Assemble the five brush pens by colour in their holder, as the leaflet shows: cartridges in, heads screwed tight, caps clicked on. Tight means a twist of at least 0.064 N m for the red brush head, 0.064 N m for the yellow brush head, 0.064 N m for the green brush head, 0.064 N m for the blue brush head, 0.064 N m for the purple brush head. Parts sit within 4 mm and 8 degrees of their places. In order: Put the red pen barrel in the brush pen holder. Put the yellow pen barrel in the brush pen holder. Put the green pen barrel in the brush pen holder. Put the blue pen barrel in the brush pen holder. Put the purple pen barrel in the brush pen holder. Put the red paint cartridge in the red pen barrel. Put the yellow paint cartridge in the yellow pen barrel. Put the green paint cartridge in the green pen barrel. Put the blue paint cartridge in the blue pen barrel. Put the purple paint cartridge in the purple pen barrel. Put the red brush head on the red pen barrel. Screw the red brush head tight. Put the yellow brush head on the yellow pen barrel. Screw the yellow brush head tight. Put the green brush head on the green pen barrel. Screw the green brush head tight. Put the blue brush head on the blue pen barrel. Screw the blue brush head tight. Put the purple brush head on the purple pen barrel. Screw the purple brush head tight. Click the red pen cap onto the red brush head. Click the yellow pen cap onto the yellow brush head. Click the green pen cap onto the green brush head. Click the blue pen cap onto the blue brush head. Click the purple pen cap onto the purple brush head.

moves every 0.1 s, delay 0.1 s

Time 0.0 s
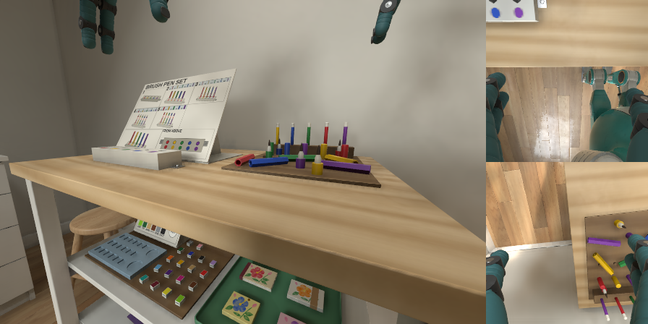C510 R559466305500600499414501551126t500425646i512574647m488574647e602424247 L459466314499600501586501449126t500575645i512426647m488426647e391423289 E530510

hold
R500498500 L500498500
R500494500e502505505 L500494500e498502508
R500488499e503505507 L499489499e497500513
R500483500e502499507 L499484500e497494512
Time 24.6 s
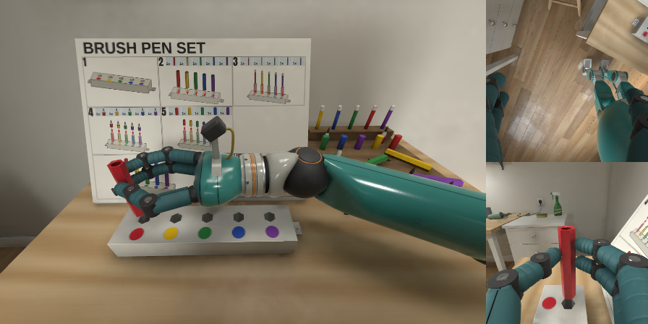C536 R463540291400500492492500600014t500486646i512516646m488516646e588538262 L397465237499600500592501540126t500575645i512426647m488426647e395416163 E476537

R501502500501494499500
R500504500501496499500
R500508500501497499500
R500509500
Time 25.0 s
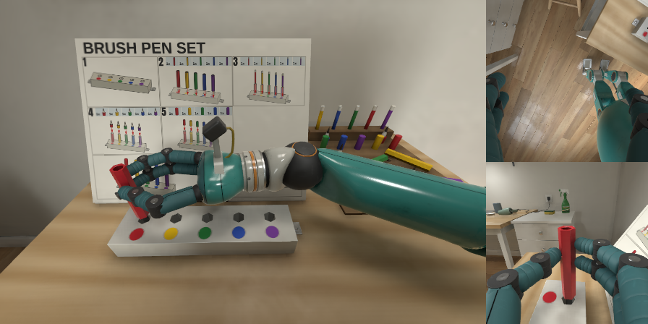C536 R463542291401502485485498599014t500486646i512516646m488516646e587537264 L397465237499600500592501540126t500575645i512426647m488426647e395416163 E476537

R500509500
R500513500
R500515500
R500515500
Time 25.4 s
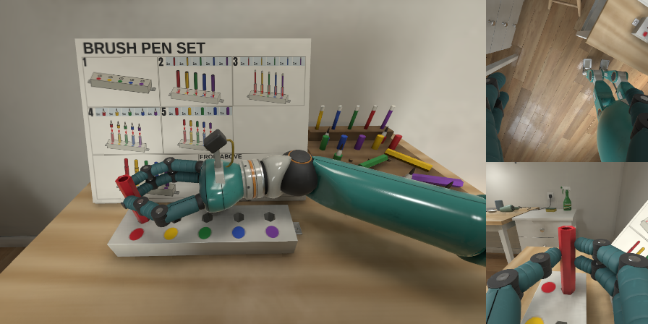C536 R463547291401502484484498599014t500486646i512516646m488516646e585538263 L397465237499600500592501540126t500575645i512426647m488426647e395416163 E476537

R500512500
R500507499
hold
R500501500
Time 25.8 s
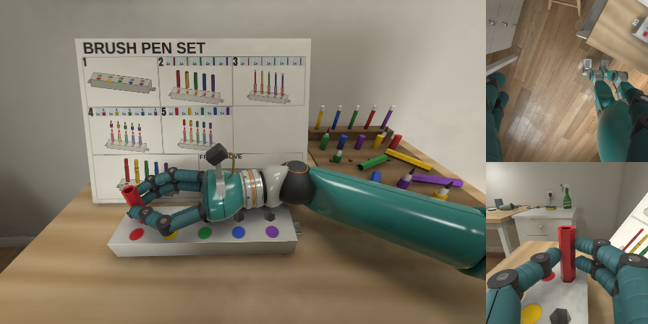C536 R463551291401502484484498599014t500486646i512516646m488516646e583540260 L397465237499600500592501540126t500575645i512426647m488426647e395415163 E476537

hold
Rt500503499
Rt500501500i500499500m500499500
Rt500499500i500501500m500501500
Rt500498500i500502500m500502500
Rt500497500i500504500m500504500
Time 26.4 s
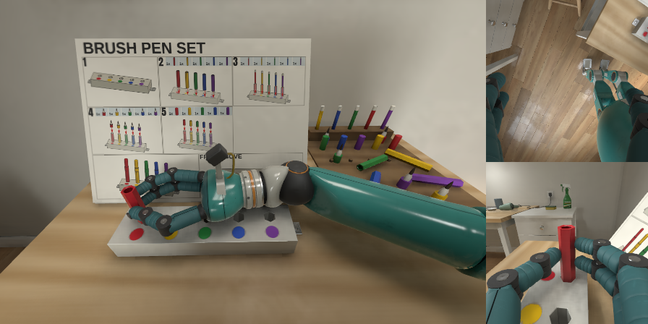C536 R463551291401502484484498599015t500485646i512517646m488516647e583540260 L397465237499600500592501540126t500575645i512426647m488426647e395415163 E476537

Rt500496500i500505500m500505500
Rt500495500i500502500m500503500
Ri500501500
hold
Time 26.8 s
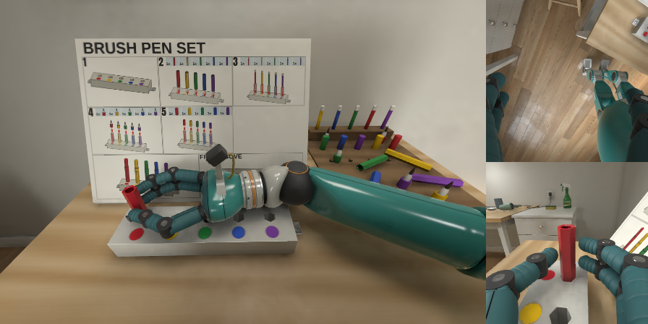C536 R463551291401502484484498599022t500481646i512521646m488520647e583540260 L397465237499600500592501540126t500575645i512426647m488426647e395415163 E476537

hold
R500498500
R500488500
R501478500
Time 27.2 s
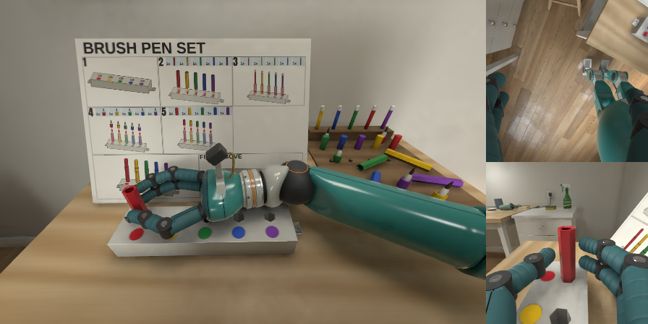C536 R463550291401502484484498599026t500478646i512521646m488521647e583540260 L397465237499600500592501540126t500575645i512426647m488426647e395415163 E476537

R507472501
R517472503500499499500e523485514
R536482506500498498500e534482508
R554494507500497497500
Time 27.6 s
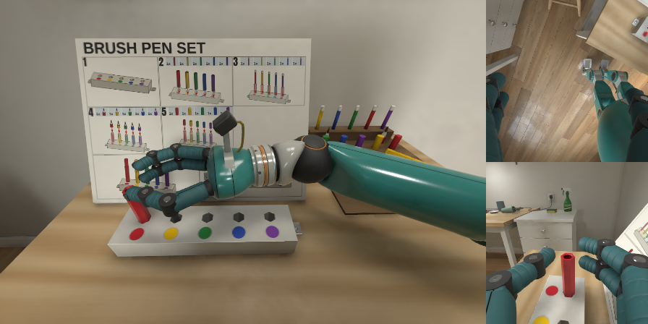C536 R468539292402504483483498598026t500478646i512521646m488521647e590536265 L397465237499600500592501540126t500575645i512426647m488426647e395416163 E476537

R563501507500496496500
R563501507500495496500
R563501508501496496500
R563501508501496496500
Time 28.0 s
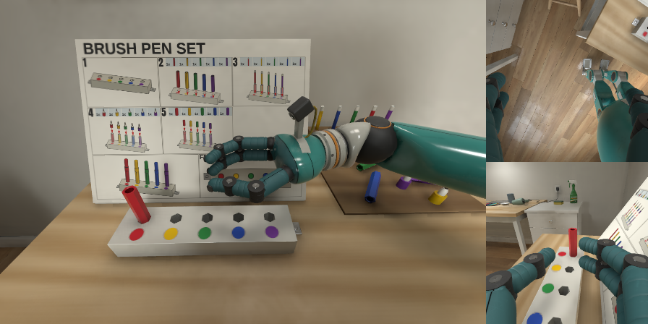C536 R495539295403510478478499597026t500478646i512521646m488521647e608528262 L397465237499600500592501540126t500575645i512426647m488426647e395415163 E476537

R563501508501496497500e532476491
R562501509501495496500e528475494
R562501511501493493500e524472499
R562499513503491490500e521468506
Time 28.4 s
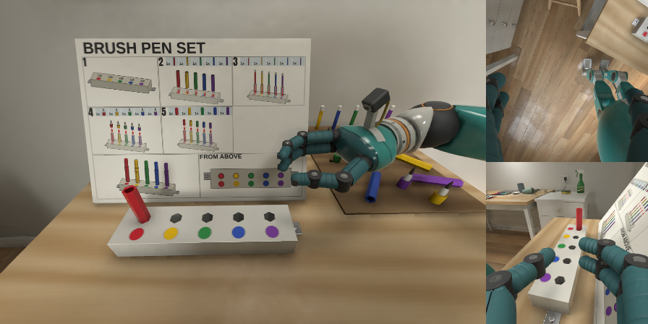C536 R522540298406517472471500596026t500478646i512521646m488521647e622517257 L397465237499600500592501540126t500575645i512426647m488426647e395416163 E476537

R560499515505488486500e516463516
R559499518507485481500e511459525
R555497521511481477500
R551498521513479476500
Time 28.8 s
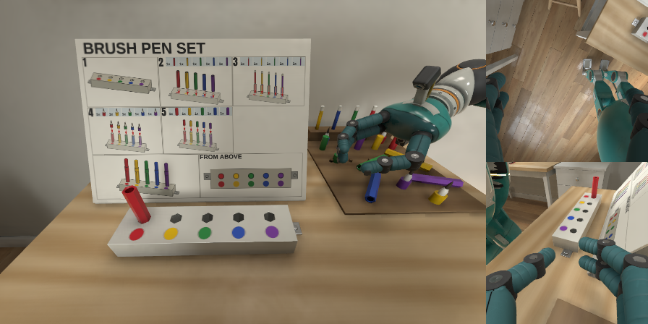C536 R548540304419541458454500589026t500478646i512521646m488521647e630502263 L398465237499600500592501540126t500575645i512426647m488426647e395415163 E476537

R547497521515478477500
R543498520516477478500
R540499519518475481500
R537499518518473484500
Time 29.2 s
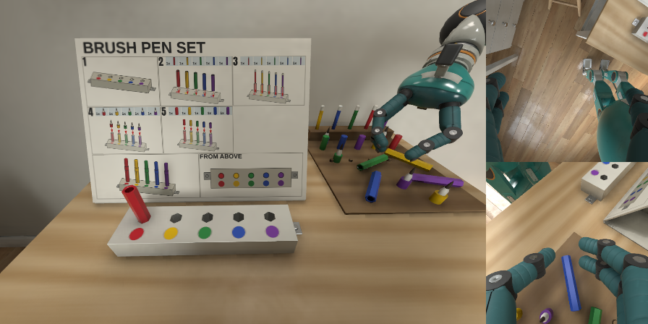C536 R568539312453573450428502569026t500478646i512521646m488521647e628488274 L398465237499600500592501540126t500575645i512426647m488426647e395416163 E476537

R534500517517471486500
R531501516517470489500
R528502515516469493500
R527502514515468495500
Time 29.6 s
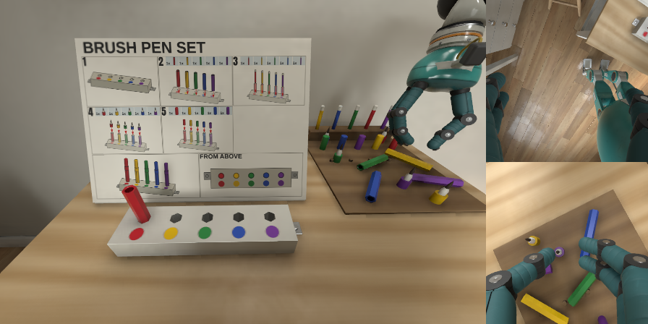C536 R584540319488590459406503533026t500478646i512521646m488521647e627481278 L397465237499600500592501540126t500575645i512426647m488426647e395416163 E476537

R526502513515468497500
R526502513515468499500
R527502513515467500500
R527502513514468502500e513472483
